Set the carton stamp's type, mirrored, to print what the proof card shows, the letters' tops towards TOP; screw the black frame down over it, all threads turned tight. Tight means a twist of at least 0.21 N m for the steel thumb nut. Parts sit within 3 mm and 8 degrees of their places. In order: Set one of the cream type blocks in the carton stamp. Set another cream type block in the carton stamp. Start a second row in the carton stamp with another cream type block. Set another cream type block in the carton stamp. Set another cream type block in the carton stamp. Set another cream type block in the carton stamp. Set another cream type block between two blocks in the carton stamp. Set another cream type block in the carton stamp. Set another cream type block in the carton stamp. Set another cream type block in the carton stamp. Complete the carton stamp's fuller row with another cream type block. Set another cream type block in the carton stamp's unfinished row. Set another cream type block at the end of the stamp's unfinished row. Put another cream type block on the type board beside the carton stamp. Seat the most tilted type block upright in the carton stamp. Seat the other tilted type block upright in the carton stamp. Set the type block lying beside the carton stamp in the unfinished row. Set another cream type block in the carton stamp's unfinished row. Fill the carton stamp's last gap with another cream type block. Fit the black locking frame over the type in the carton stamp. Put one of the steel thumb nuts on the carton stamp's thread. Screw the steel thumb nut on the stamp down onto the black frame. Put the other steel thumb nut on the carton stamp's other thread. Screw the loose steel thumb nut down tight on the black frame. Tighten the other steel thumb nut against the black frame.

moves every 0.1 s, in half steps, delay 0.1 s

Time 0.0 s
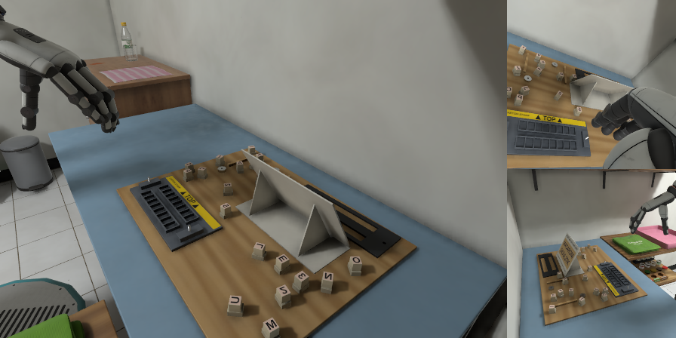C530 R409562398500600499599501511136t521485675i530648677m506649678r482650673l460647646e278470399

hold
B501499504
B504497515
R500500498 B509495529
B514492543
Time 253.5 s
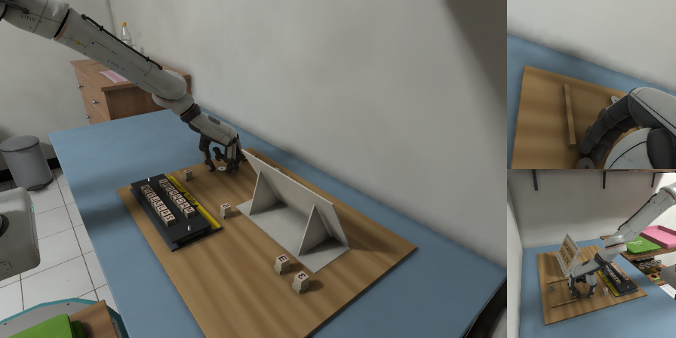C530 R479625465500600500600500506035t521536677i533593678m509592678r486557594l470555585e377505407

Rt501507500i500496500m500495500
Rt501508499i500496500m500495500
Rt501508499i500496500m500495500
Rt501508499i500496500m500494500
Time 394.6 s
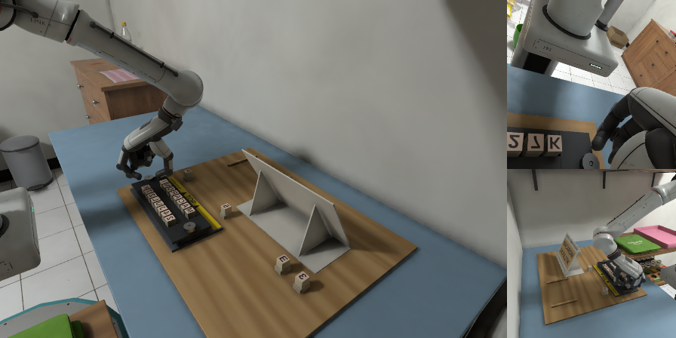C530 R427623440500600498400500493023t522536655i524598657m509561598r486559585l469557577e383507404

Rr500499507l501499505
Rm500501503r500500503l500501504
Rr500500503l501500503
R499498497500496500500m500500501
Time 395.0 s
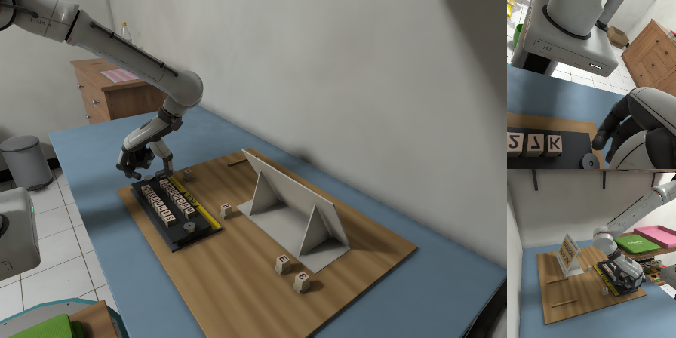C530 R427623440500600498400500493022t524537654i524597657m509562605r486557593l469556583e383507404

R499498497500474500500
R496500499500448500500
R496500499500422500500
R497500497500400500500
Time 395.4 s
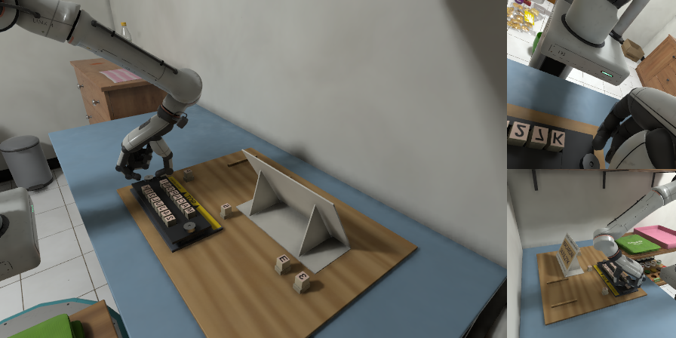C530 R427623439501600499406500466021t524537654i524597657m509562605r486557594l470555585e381507408

R497498497498390499500
R497498497496390499500
R499498497498388499500
R500498496498392499500
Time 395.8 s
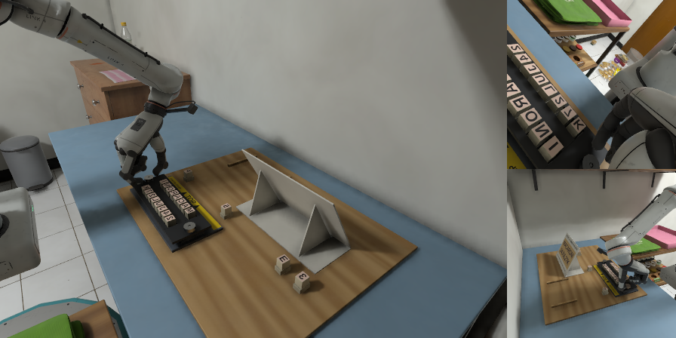C530 R427623439501600500461500408021t524537654i524597657m509562605r486557594l470555585e371503411

R500496496499410497500
R499496497499434497500
R501500498498464499500
hold
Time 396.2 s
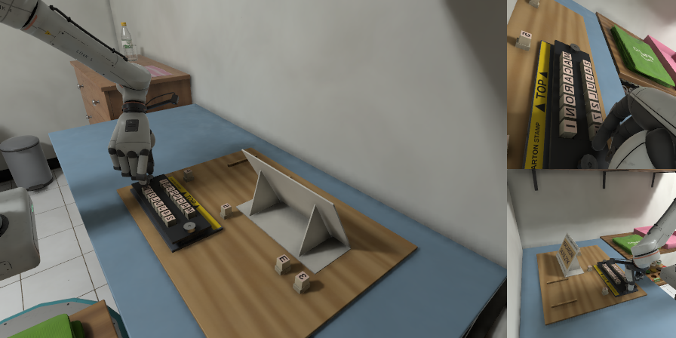C530 R427622439501600500521499402021t524537654i524596656m509562605r486557594l470555585e362498406

R501500498
hold
Rt500502500i500498500
Rt501505500i501495500
R501500498
